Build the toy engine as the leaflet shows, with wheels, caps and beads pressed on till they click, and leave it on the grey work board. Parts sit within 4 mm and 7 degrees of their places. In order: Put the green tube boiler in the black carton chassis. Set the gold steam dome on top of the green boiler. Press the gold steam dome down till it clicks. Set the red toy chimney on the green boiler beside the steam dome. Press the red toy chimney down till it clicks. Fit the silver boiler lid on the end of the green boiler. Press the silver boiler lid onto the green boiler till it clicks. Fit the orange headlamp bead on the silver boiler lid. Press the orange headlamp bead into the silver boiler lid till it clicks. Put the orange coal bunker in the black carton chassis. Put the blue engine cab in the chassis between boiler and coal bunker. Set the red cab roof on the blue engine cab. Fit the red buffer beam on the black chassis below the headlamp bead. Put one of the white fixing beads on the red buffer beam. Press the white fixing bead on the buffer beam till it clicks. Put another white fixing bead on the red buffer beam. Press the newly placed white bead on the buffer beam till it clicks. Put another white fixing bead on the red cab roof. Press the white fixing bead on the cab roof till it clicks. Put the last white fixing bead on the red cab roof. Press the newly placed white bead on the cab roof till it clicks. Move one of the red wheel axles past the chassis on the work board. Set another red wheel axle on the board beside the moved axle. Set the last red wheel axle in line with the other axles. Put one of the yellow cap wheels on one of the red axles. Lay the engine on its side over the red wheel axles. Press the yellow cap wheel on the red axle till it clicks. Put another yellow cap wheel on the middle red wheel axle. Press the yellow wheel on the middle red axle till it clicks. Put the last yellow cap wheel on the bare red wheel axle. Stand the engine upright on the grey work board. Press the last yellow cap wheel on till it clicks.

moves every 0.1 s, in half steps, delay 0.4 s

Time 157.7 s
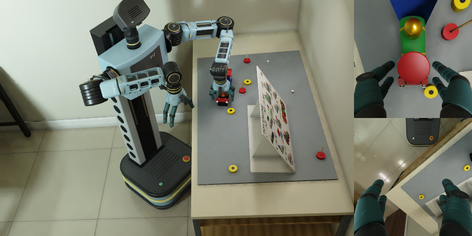C546 R465781528500600500567500574112t519434631i519566631m481566631r481434631e390729515 L516840610505598520597500477076t519547631i519454631m481450631r481551631e525780674

L497482500
L496462499500504500500
L493438500503510500500t500494500i500505500m500506500r500495500
L487410498503524500500t500488500i500511500m500512500r500489500
L484388498503538500500t500488500i500512500m500512500r500489500e507462488
L484376505503552500500t500488500i500511500m500512500r500489500e506444495
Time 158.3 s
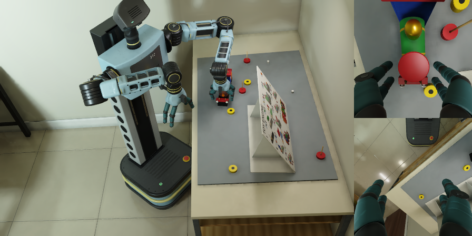C546 R465781528500600500567500574112t519434631i519566631m481566631r481434631e390729515 L516839610505598520597500477080t519548631i519452631m481452631r481549631e525780674

L486374515500562500500t500488500i500512500m500512500r500489500e497428510
L498390533499568502500t500488500i500512500m500512500r500488500e489432542
L512414551496572505500t500490500i500512500m500512500r500488500
L532450571494572508500t500495500i500505500m500505500r500489500
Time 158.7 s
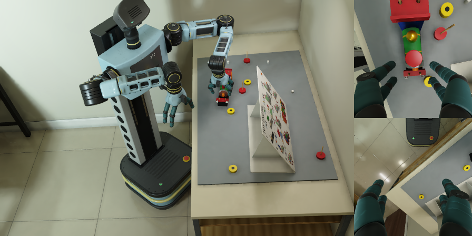C546 R465781528500600500567500574112t519434631i519566631m481566631r481434631e390729515 L515827610507598520594500467062t519538631i519460631m481460631r481541631e526776674

L552482584493570510500t500497500i500506500m500506500r500494500
L567512590494566511500t500498500i500504499m500503499r500497499
L578530589496562509500t500494499i500509498m500509498r500493498
L585540584498560506500t500499500i500502500m500501500r500499500
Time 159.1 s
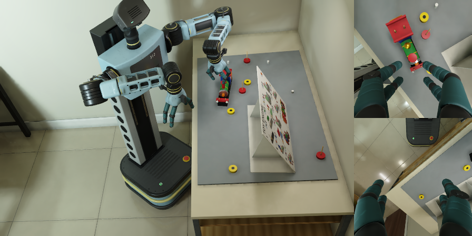C546 R465781528500600500567500574112t519434631i519566631m481566631r481434631e390729515 L514809614514598516576500436036t519525631i519472631m481473631r481529632e524766679

L590544577499560502500t500501500
L591544568501562496500
L592542561502566491500r500501500
L586536549502564487500i500499500
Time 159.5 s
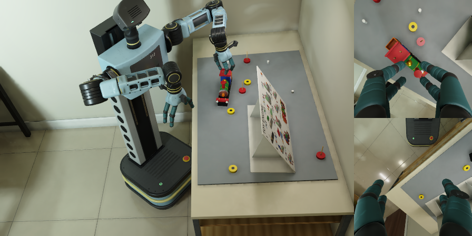C546 R465781529500600500567500574112t519434631i519566631m481566631r481434631e390729515 L524808627512599506547500412026t519521631i519478631m481478631r481522631e514767699

L574528538501560486500
L555520524500546487500
L535512514500534490500
L518506506
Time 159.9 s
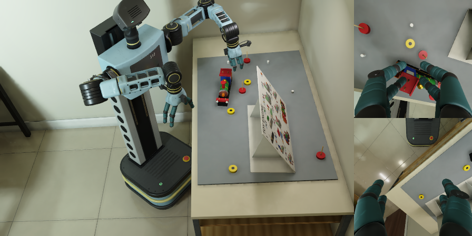C546 R465781528500600500567500574112t519434631i519566631m481566631r481434631e390729515 L539815639512599502514500401026t519522631i519479631m481479631r481521631e504769709

hold
L500500500500502497500
hold
L497498500
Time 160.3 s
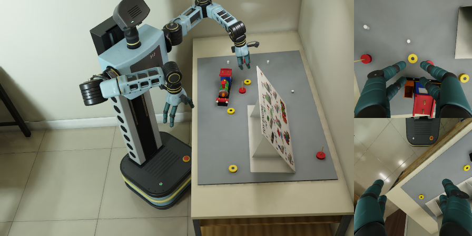C546 R465781528500600500567500574112t519434631i519566631m481566631r481434631e390729515 L549820644519598497485500401027t519522631i519479631m481478631r481521631e501768712

hold
hold
hold
L497496498
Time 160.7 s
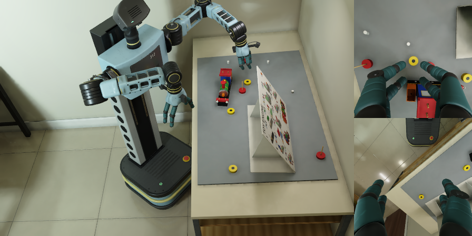C546 R465781528500600500567500574112t519434631i519566631m481566631r481434631e390729515 L551820644520598496482500402027t519522631i519479631m481478631r481522631e500768712

hold
hold
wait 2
B500500504
B500500516
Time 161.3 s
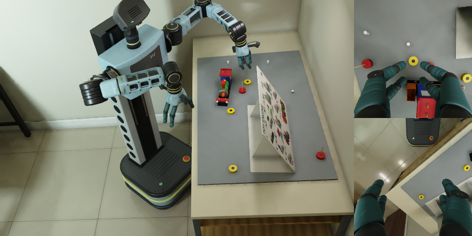C546 R465781528500600500567500574112t519434631i519566631m481566631r481434631e390729515 L551820644520598496482500402027t519522631i519479631m481478631r481522631e500768712

B500500533
B500500550
B500500561
B500500568
B500500569
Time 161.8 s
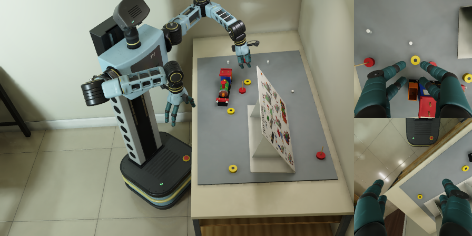C546 R468781530500600500565500576112t519434631i519566631m481566631r481434631e392729515 L550820648520598497485500401027t519522631i519479631m481478631r481522631e499768714

B500500565
B500500555
B500500541
B500500523
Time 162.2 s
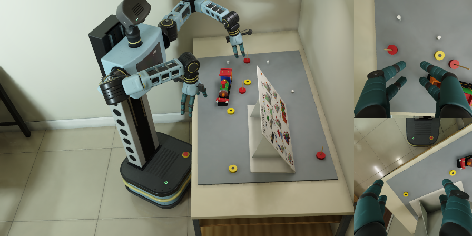C546 R484781543500600500550500587112t519434631i519566631m481566631r481434631e410729514 L544820674521598501503500400027t519522631i519479631m481478631r481522631e483768728

hold
hold
hold
hold
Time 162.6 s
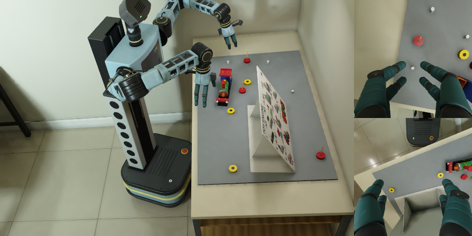C546 R495781555500600500537500593112t519434631i519566631m481566631r481434631e428729516 L535820693520598504517500401027t519522631i519479631m481478631r481522631e465768739

hold
L498512499
L498528496
L496556495
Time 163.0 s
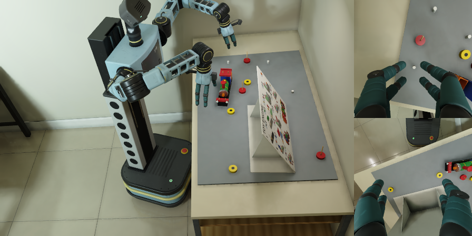C546 R495781555500600500537500593112t519434631i519566631m481566631r481434631e430729516 L535820693520598504518500402027t519522631i519479631m481478631r481522631e464768739

L496578495500502500500
L496588495
L496580495
L496558495
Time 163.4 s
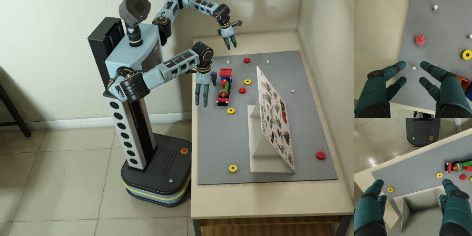C546 R495781555500600500537500593112t519434631i519566631m481566631r481434631e430729516 L535822693520598504518500402027t519522631i519479631m481478631r481522631e464768739

L497536498500502497500
L497518498
hold
L496500499500500500500
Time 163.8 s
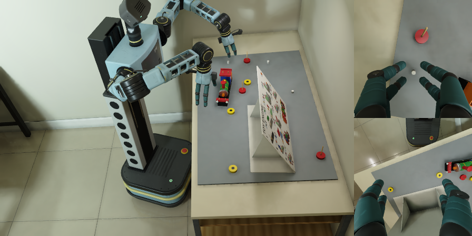C546 R496781555500600500537500593112t519434631i519566631m481566631r481434631e430729516 L535836692520598504517500401027t519522631i519479631m481478631r481522631e466769739

hold
L498498499
hold
hold
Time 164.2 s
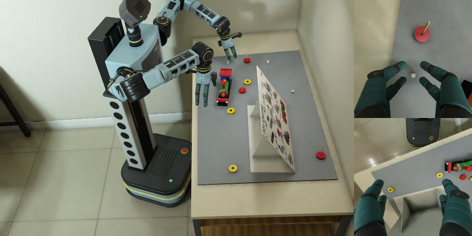C546 R495781555500600500537500593112t519434631i519566631m481566631r481434631e430729516 L535840692521598503516500401027t519522631i519479631m481478631r481522631e466769739

hold
L497508500
L497518500
L497534498
L497542498t500495500i500505500m500505500r500495500
L498538499
L497528500i500505500m500505500
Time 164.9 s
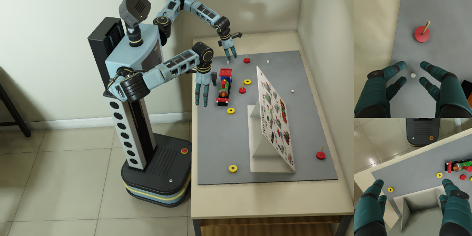C546 R496781555500600500537500593112t519434631i519566631m481566631r481434631e430729516 L535840692520598503516500401027t519522631i519479631m481478631r481522631e466769739

Lt500495500i500505500m500505500r500495500
Lt500495500i500505500m500505500r500495500
Li500505500m500505500
Lt500495500i500505500m500505500r500495500
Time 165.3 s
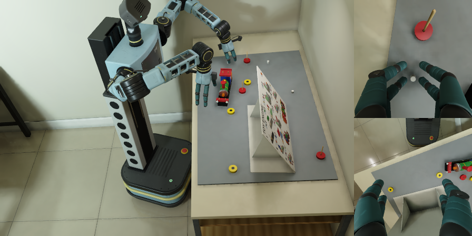C546 R496781555500600500537500593112t519434631i519566631m481566631r481434631e430729516 L534846692520598503516500401021t519518631i519481631m481481631r481519631e468770738

Lt500495500i500505500m500505500r500495500
Lt500495500i500505500m500500499r500500499
Lt500495500i500505500m500500499r500501499
Lt500495500i500505500r500501499
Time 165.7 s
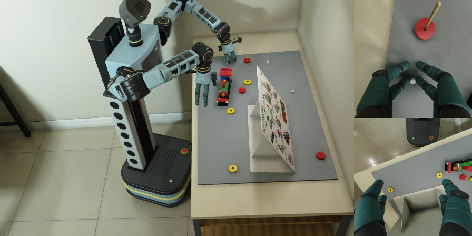C546 R495781555500600500537500593112t519434631i519566631m481566631r481434631e430729516 L535848692520598503516500401010t519513631i519487631m481486631r481514631e468770738

Lt500498499i500504498m500508498r500493498
Lt500496497i500508495m500512496r500487496
Lt500499498i500504497m500507498r500492498
Lt500499499i500503498
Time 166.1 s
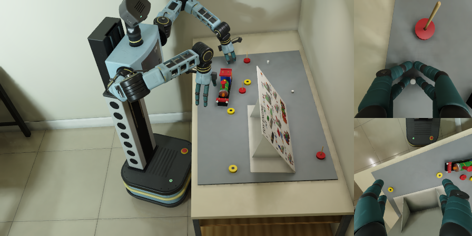C546 R496781555500600500537500593112t519434631i519566631m481566631r481434631e430729516 L535848692520598503516500401000t519507631i519492631m481486631r481514631e468770738

hold
L498492499
L498482499
L496462492500508500500
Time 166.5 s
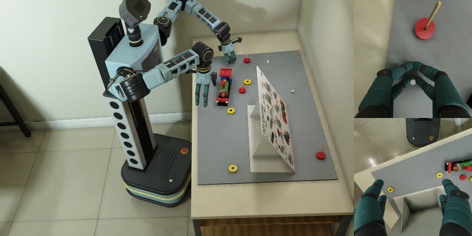C546 R496781555500600500537500593112t519434631i519566631m481566631r481434631e430729516 L534848692520598503516500401000t519507630i519494630m481488631r481512631e468770738

L494442485500518500500
L489422464500534500500
L480410443500550500500
L474410418500562500500
L469414402500568500500
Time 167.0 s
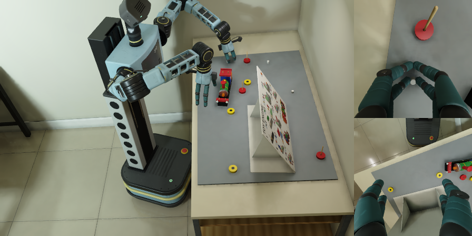C546 R496781555500600500537500593112t519434631i519566631m481566631r481434631e430729516 L534846692520598503515500401000t519507630i519494630m481488631r481513631e468769738

L466422389500570500500
L463428380500572500500
L462434371500572500500
L461438366499572502500
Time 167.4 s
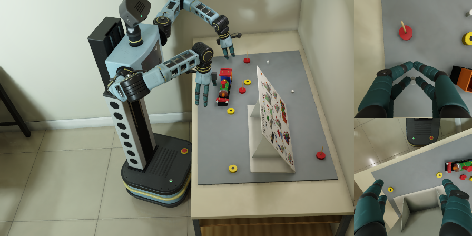C546 R495781555500600500537500593112t519434631i519566631m481566631r481434631e430729516 L532832684521598498492500400000t519507630i519494630m481488631r481513631e467768739

Re500500500 L459442362499574502500e595496436
L457448360499574502500e597490428
L457456360500576500500
L456466359500576500500
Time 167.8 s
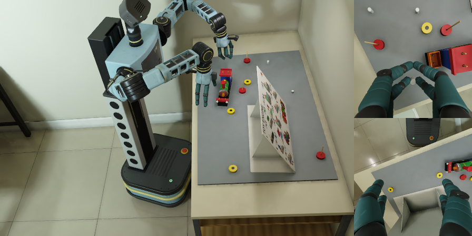C546 R496781555500600500537500593112t519434631i519566631m481566631r481434631e430729516 L527820665519598491454501411000t519507630i519494630m481488631r481513631e476769735

L457480358497576500500
L457496358497578500500
L459520364497578500500
L463542372497576500500e555514386
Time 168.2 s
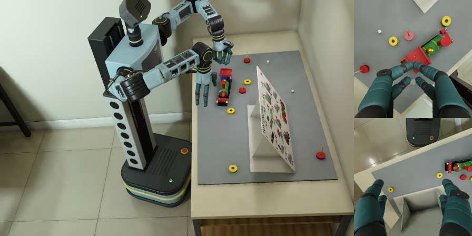C546 R496781555500600500537500593112t519434631i519566631m481566631r481434631e430729516 L521812643513598484422500438000t519507630i519494630m481488631r481513631e491768724

L468570393498570499500
L475590414498560499500
L480598443498546499500
L488594466497534500500
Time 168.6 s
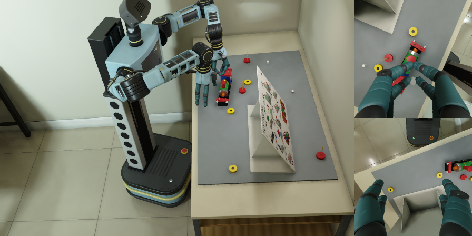C546 R495781555500600500537500593112t519434631i519566631m481566631r481434631e430729516 L514810620505598480403500477000t519507630i519494630m481488631r481513631e505768706

L495574484497522500500
L498552493498514499500
L498530499
hold
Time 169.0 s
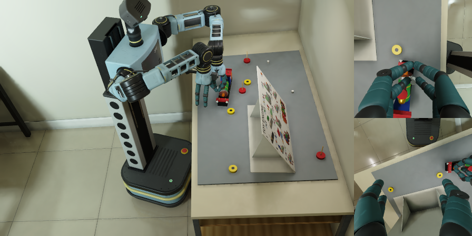C546 R495781555500600500537500593112t519434631i519566631m481566631r481434631e429729516 L510823604497598480401500512000t519507630i519494630m481488631r481513631e511773691

hold
hold
hold
hold
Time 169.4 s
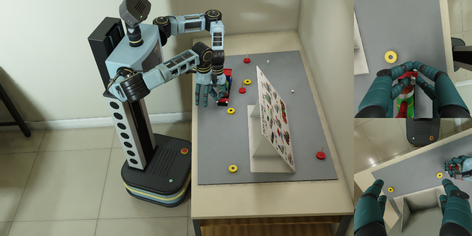C546 R495781555500600500537500593112t519434631i519566631m481566631r481434631e429729516 L509833602495598480403500523000t519507630i519494630m481488631r481513631e511777689

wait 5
L499500502
hold
hold
hold
L500500500499500502500
L502500501
L504502501
L502508501
L502514501
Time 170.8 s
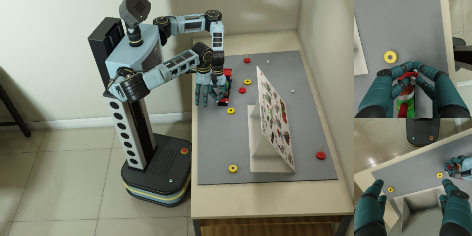C546 R495781555500600500537500593112t519434631i519566631m481566631r481434631e429729516 L509834602496598480403500523000t519507630i519494630m481488631r481513631e511778690

L499516502
L499514502
L497510500
hold
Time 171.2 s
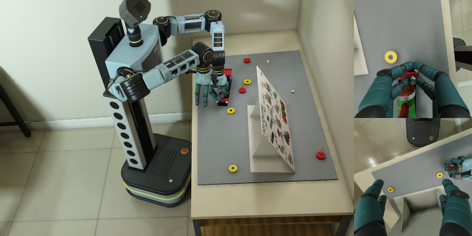C546 R495781555500600500537500593112t519434631i519566631m481566631r481434631e429729516 L510834602495598479403500523000t519507630i519494630m481488631r481513631e511778690

hold
hold
hold
Lt500500499i500501499m500505498r500495498
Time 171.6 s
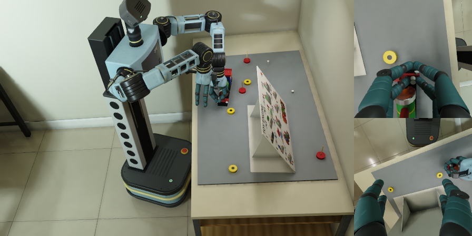C546 R495781555500600500537500593112t519434631i519566631m481566631r481434631e429729516 L510837602495598479403500523000t519507630i519494630m481488631r481513631e511779690

Lt500504500i500497500m500501499r500499499
Lt500508501i500491501m500497500r500503500
Lt500509501i500490501m500495500r500504500
Lm500495500r500504500
Lm500497500
Lr500501500
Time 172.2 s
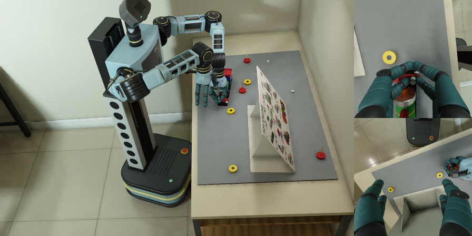C546 R495781555500600500537500593112t519434631i519566631m481566631r481434631e429729516 L510837602495598479403500523000t519508630i519493630m481488631r481513631e511779690

hold
hold
hold
L499492502
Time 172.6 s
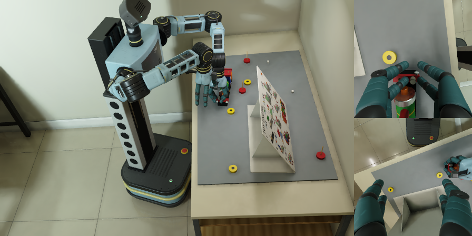C546 R495781555500600500537500593112t519434631i519566631m481566631r481434631e429729516 L510837602495598479403500523017t519517631i519483631m481483631r481517631e511779690

L499484502t500495500i500505500m500505500r500495500
L500480500502500501500
L500480500i500505500m500505500r500495500
L500486500t500495500i500505500m500505500r500495500
Lt500495500i500505500m500505500r500495500
Lt500495500i500505500m500505500r500495500
Lt500495500i500505500m500505500r500495500
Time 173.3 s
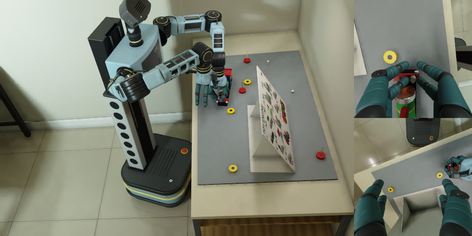C546 R495781555500600500537500593112t519434631i519566631m481566631r481434631e429729516 L510835602495598479403500523012t519514631i519486631m481486631r481514631e511779690

Lt500498500i500503500r500497500
Lt500491496i500514494m500513494r500487494
L499502502t500480488i500530480m500530480r500470480
L499506502t500476485i500535474m500535474r500465474
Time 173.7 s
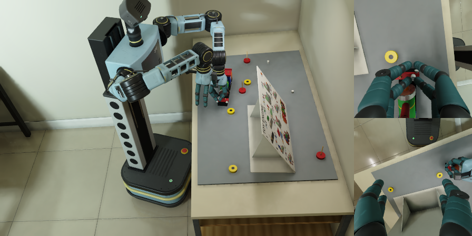C546 R495781555500600500537500593112t519434631i519566631m481566631r481434631e429729516 L510834602494598480403499523001t519508631i519491631m481491631r481509631e511778690

L497512500t500483490i500526483m500526483r500474483
L497514500t500490494i500517490m500517490r500483490
L498518499t500497498i500507496m500507496r500493496
L498522499t500501500i500502499m500502499r500499499
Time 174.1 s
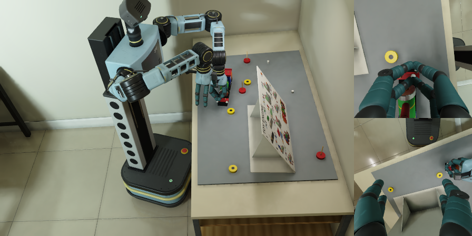C546 R495781555500600500537500593112t519434631i519566631m481566631r481434631e429729516 L510834602494598480403499523000t519505630i519495631m481495630r481505630e511778690

L498524499i500501499
L500524500m500502498r500501500
L500524500t500499499i500502498r500501501
Lm500502499
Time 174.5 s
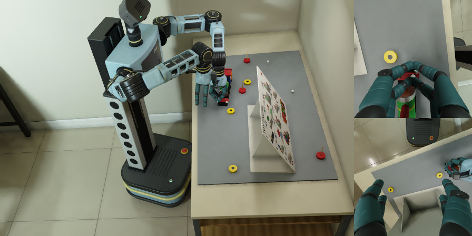C546 R495781555500600500537500593112t519434631i519566631m481566631r481434631e429729516 L510835602494598480403499523000t519506630i519494631m481493631r481504629e511778689

L500522500
Lm500502500r500502502
Lt500498500i500503499
Lm500501500
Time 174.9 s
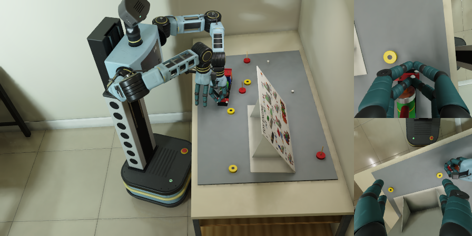C546 R495781555500600500537500593112t519434631i519566631m481566631r481434631e430729516 L510835602495598481403499523000t519507630i519493630m481492629r481504627e511779689

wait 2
L499512502r500502503
L499502502r500503503
L502478501496496502500m500500501
L506450505493488502500
L518418516490474503500t500503500i500499500m500496501r500507502
L533402530489460504500t500511501i500490501m500489501r500513502
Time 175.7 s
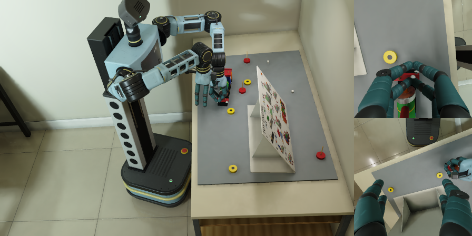C546 R495781555500600500537500593112t519434631i519566631m481566631r481434631e430729516 L510835602495598481403499523000t519506630i519493630m481493629r481505626e511779688

L558410546491446506500t500516501i500484501m500484502r500517502
L580428560491438506500m500487501
L600456570495434504500i500491500r500507501e478476559
L608478576496436502500m500497500
